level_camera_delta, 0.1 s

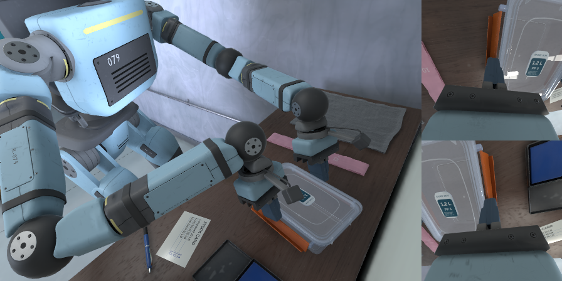R 83 443 336, 27 93 -24, -77 6 -64, 0. L 217 442 435, 15 93 -32, -84 -6 -54, 0. Camera 514, -6 58 81, 99 10 0

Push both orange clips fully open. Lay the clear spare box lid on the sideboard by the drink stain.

R499496493498502499501 L505496498497498499501
